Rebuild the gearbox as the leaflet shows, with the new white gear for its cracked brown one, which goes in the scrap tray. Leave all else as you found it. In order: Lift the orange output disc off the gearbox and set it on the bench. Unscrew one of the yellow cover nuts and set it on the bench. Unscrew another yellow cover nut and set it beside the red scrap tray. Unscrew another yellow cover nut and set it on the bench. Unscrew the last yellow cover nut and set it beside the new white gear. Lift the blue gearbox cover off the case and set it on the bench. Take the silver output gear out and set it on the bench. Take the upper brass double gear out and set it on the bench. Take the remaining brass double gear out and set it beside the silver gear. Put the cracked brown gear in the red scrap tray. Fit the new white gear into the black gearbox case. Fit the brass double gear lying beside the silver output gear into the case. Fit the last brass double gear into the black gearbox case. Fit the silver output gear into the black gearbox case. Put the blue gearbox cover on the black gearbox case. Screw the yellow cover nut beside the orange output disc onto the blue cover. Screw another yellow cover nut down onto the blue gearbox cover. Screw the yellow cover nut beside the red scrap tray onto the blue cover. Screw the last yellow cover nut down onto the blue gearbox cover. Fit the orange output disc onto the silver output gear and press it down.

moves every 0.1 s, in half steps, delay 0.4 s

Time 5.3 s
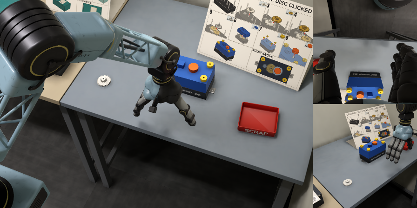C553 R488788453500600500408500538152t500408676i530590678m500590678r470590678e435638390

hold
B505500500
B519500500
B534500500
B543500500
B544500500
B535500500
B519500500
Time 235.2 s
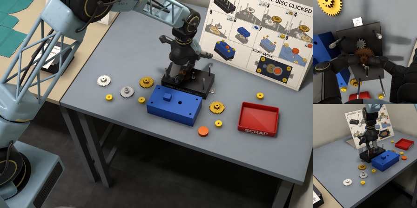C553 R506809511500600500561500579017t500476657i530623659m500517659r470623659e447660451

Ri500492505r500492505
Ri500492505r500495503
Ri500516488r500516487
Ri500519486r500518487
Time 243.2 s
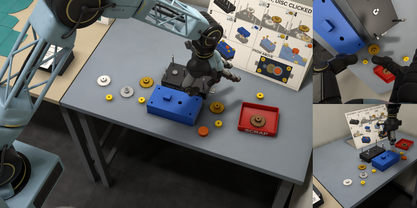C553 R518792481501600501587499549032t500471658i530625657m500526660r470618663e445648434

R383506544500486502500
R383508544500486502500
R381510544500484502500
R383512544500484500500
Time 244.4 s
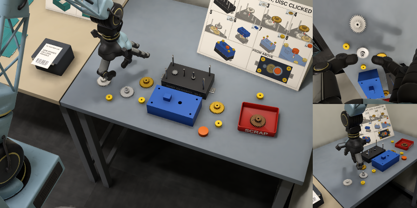C553 R440800510501600500566500575032t500471658i530625657m500526660r470619662e410637449

R496516501
R500506498
hold
hold
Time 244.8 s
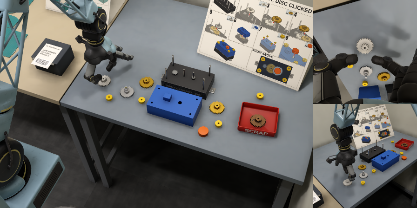C553 R429810514500600500561500579032t500471658i530625657m500526660r470619662e408642457

R494516507500490500500
R489534512500482500500
R489538510500486500500
R495530503
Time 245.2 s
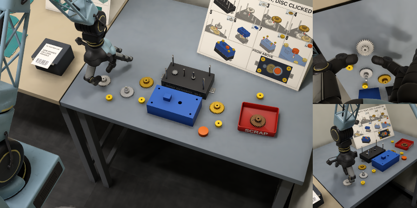C553 R429810514500600500561500579032t500471658i530625657m500526660r470619662e408642458

R500520500
R502514500
R500508500
hold
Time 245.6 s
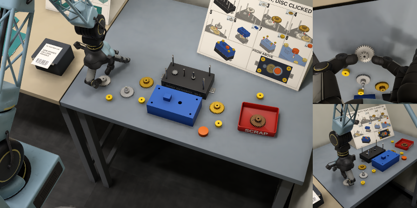C553 R428817516500600500554500584032t500471658i530625657m500526660r470619662e410646463

Rm500500501
hold
Rt500501500m500499501
Rt500505500m500496500
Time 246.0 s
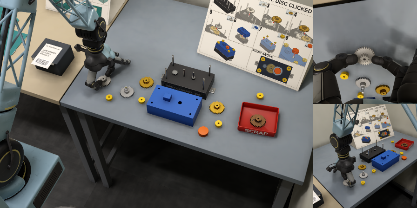C553 R428819516500600500554500584032t500471658i530625657m500526660r470619662e411648464

R500500498
Rm500496500
Rt500503500m500496500
Rt500503500m500496500
Rm500496500
Rt500499500m500501500
Rt500506496i500497503m500488494r500504497
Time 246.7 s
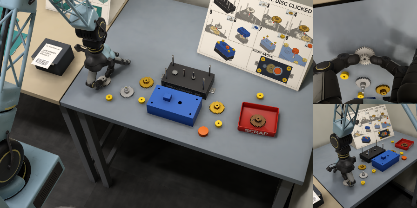C553 R428819515500600500554500584022t500476658i530625657m500521660r470619662e411647464

Rt500514491i500493506m500476485r500501499
Rt500521488i500493506m500467478r500496503
Ri500492506m500470480r500492506
Rt500521489i500492506m500469480r500492506
Rt500521488i500492506m500468479r500492506
Ri500492505r500492505
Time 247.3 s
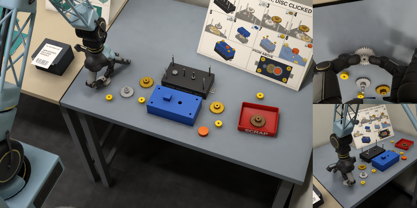C553 R428819515500600500554500584017t500478656i530621660m500518658r470620661e411647464

Ri500492505r500492505
Ri500492505
R500498500i500492505r500492504
R498476500e505486481
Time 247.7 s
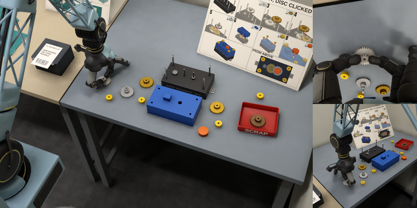C553 R428819515500600500554500584017t500479657i530612667m500518659r470611668e411647464

R502450499i500493504m500468477r500493504e500472463
R523420497500496500500i500496502r500493503
R546406496500492500500
R577416495500492502500i500497501
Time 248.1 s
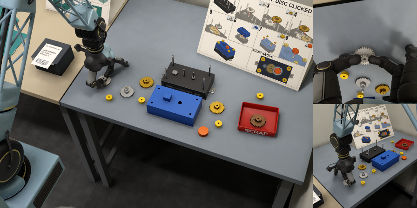C553 R428818516500600500554499584016t500479657i530605671m500518660r470605672e411646462

R602434493498492501500r500498501
R617454492498490501500i500497501
R619464491500490500500i500497501
R623476492500492500500
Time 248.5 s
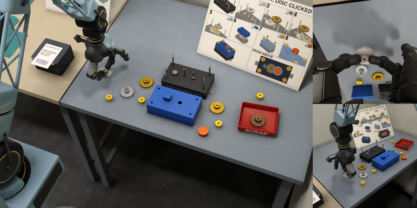C553 R434801515501600501551499586016t500479657i530599675m500518660r470596675e412638449

R625482492500492500500
R627490493500492500500
R626496490500492500500
R626504490500492498500
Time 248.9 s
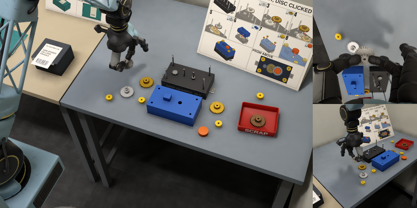C553 R459791514500600500545500589016t500479657i530596676m500518660r470595676e422639443

R619510491500492498500
R598522492500492498500
R575532495500494498500
R539532499
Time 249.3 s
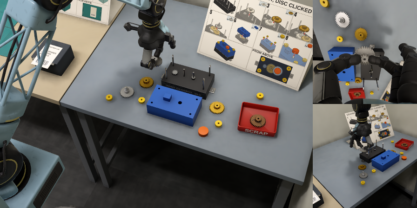C553 R486790512499600500539500592016t500479657i530595676m500518660r470595676e436645442

R512524501
R498512500
hold
R500500500
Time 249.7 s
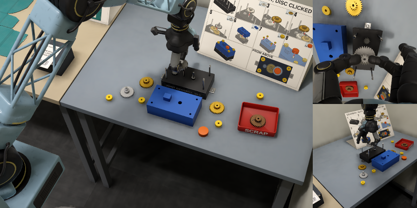C553 R505795511499600500534500594016t500479657i530595676m500518660r470595676e446654443

hold
hold
R500502500
R500504498
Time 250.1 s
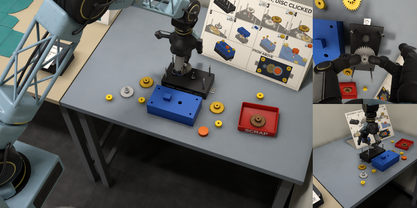C553 R506797511500600500534500594016t500479657i530595676m500518660r470595676e446654444

R500508498
R500510498
R500510500
R498510500
R500512500
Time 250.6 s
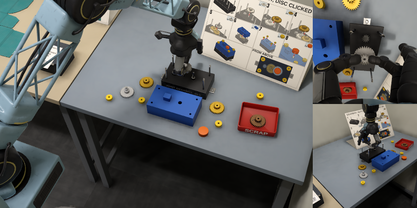C553 R506798511500600500534500594016t500479657i530595676m500518660r470595676e447655444

R500512500
R500510500
R500510500
R500510500
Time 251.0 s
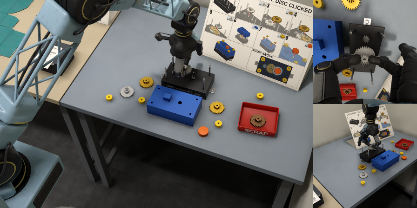C553 R506801511500600500534500594016t500479657i530595676m500518660r470595676e447656445

R500510500
R500510500500498500500
R500510500
R500510500500500500500
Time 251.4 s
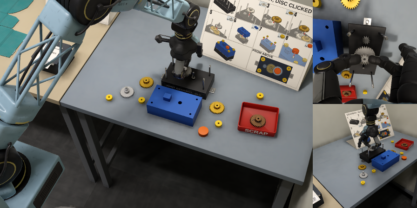C553 R506803511500600500534500594016t500479657i530595676m500518660r470595676e448657445

R500510500
R500512500
R500512500
R500510500
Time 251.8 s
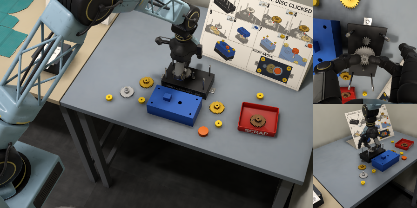C553 R506805511500600500534500594016t500479657i530595676m500518660r470595676e449658446

R502510500
R502510500
R500510500
hold
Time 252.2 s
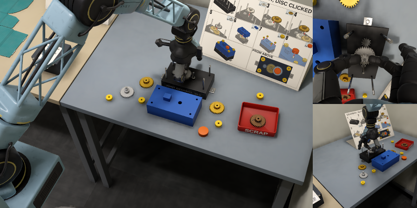C553 R506807511500600500534500594016t500479657i530595676m500518660r470595676e449659447

hold
Rt500515491m500474484
Rt500505498m500490496
Rt500499500m500499500
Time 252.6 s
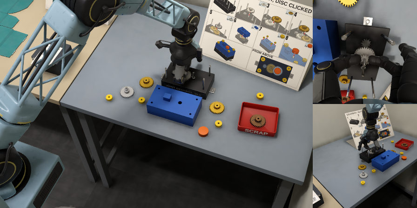C553 R506809511500600500534500594016t500479657i530595676m500518659r470595676e450660447

Rm500501500
Rt500499500
Rt500499500m500501500
R500502500t500497500m500502500
Rt500493500i500510495m500507500r500510495
Rt500492500i500517491m500508500r500517491
Ri500517490m500508501r500517490
Rt500495501i500516489m500506501r500516489
Ri500514489r500514489
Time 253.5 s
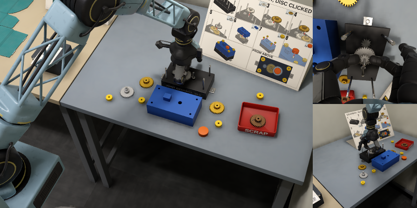C553 R506809511500600500534500594024t500475657i530596676m500521659r470596676e450660447

R500498500t500500501i500511492r500511491
R500484500t500501501i500507495r500507494
R500466500t500502500i500504497r500504497
R500444500t500507498i500499501m500492497r500499501
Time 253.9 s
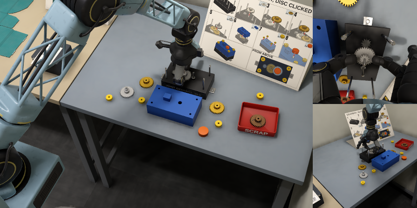C553 R506809511500600500534500594037t500468657i530617663m500528659r470617663e450660447

R494432501t500502500i500501499m500499500r500501499
R457438500500502500500t500501499m500497499
R415454503t500506498i500498502m500490497r500497503
R390480505498504500500t500499501i500501499m500500501r500501499e444456495
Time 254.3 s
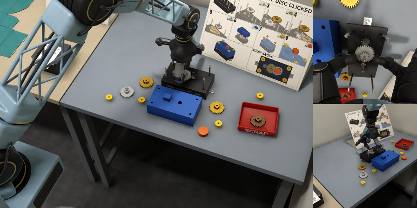C553 R506802511500600500534500594036t500470658i530624657m500529660r470624657e448657445

R386508506t500502499i500500499m500495499r500499501e452470505
R392536504500504502500t500497501i500502498m500505502r500502498e461486518
R404552504500504502500i500503497e471498526
R434564503t500498501
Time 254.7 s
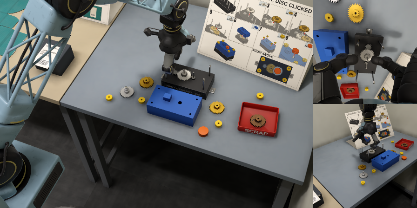C553 R490793511501600500536499593024t500474657i530623659m500521658r470622659e437647442

R465568502500502502500m500502501
R485550501
R496528499i500504496
hold
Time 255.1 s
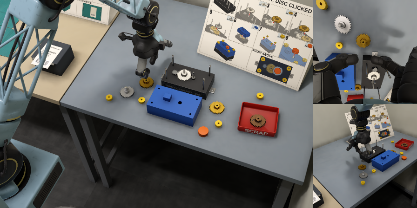C553 R471803512501600500538500593030t500472657i530622660m500525659r470624657e431646448

hold
R500500500i500503497
hold
R500504500
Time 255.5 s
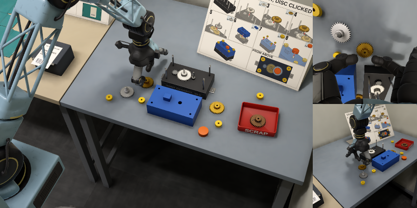C553 R469810512500600500538500592032t500471658i530622660m500526660r470624657e433649451

R500526500
R502546500i500503497
R502546500
R500528500
R498512500i500503497
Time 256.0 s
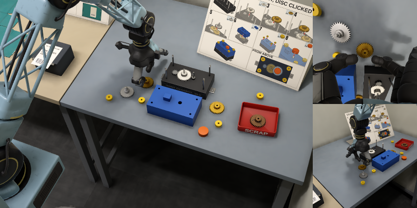C553 R469812512500600500538500592032t500471658i530621660m500526660r470624657e434651452

hold
R500502500
Ri500503497m500501501
Rt500502500i500506495m500499501
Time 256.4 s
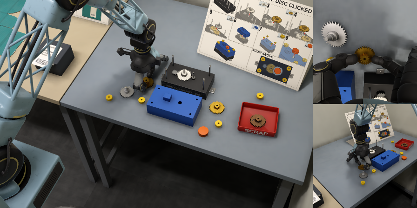C553 R469819512500600500538500592032t500471658i530620661m500526660r470624657e436654455

Rt500505500m500496500
hold
Rt500504500m500496500
Rm500496501
Rt500503501m500496501
Rt500503500m500496500
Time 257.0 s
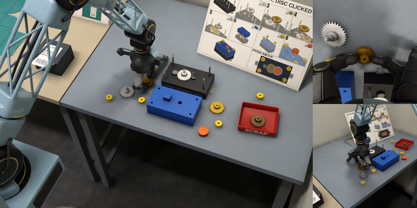C553 R469819512500600500538500592027t500474658i530622659m500524659r470624657e436654455

Rt500502499m500495498r500500501
Rt500510494i500497502m500482490r500496503
Rt500517489i500494505m500471481r500493506
Rt500520488i500490508m500469478r500493506
Rt500521489i500492506m500468479r500492506
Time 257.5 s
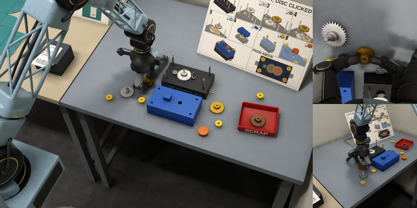C553 R469819512500600500538500592020t500477658i530624658m500520660r470624657e436654455

Ri500494504r500492506
Rr500492506
Rt500520488i500498502m500467478r500492505
R500500498m500467477r500492505
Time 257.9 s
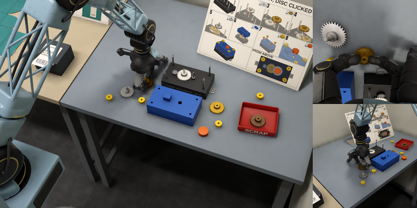C553 R469819512500600500538500592017t500478657i530614666m500518659r470618662e436655455

R500490498498500500500i500499501r500492505
R499476498r500492505
R498450500i500498501r500492505
R502426500r500493503
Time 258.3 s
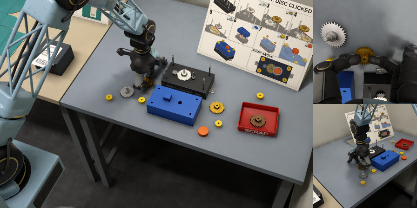C553 R469819512500600501538499592016t500479657i530610669m500518660r470609669e436654455

R517402498
R534392496500504502500
R563404494500506502500r500497501
R590426492
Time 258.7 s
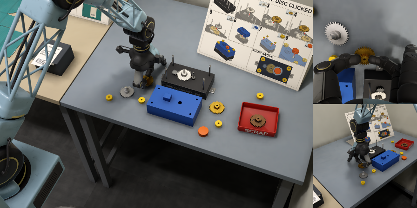C553 R469812512500600500538500592016t500479657i530606671m500518660r470601674e432649451

R609450489498504500500
R618472487500506500500
R618496487500506500500
R612518487500504500500
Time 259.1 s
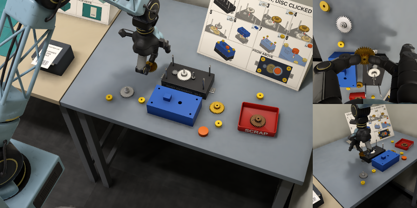C553 R479791511500600500541500591016t500479657i530602674m500518660r470596675e431642441

R586540491
R555550494500504498500
R525544498
R506528499
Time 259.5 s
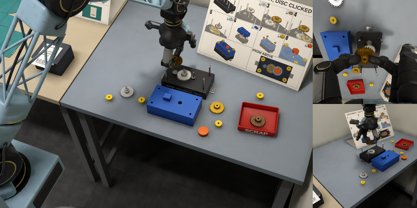C553 R504787508500600500544500590016t500479657i530602674m500518660r470595676e443649441

R499512498
hold
R500498500
hold
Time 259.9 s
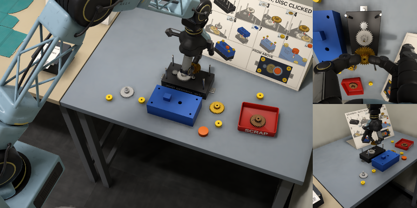C553 R514796507499600500546500589016t500479657i530602674m500518660r470595676e449656443

hold
R500502500
R500504498
R500506498
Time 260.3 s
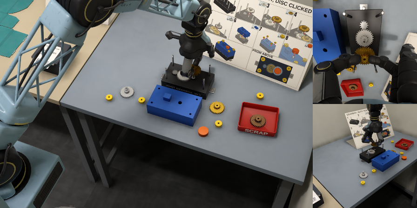C553 R514797507500600500546500589016t500479657i530602674m500518660r470595676e449656443

R500508500
R500510500
R500510500
R500510500
R500510500
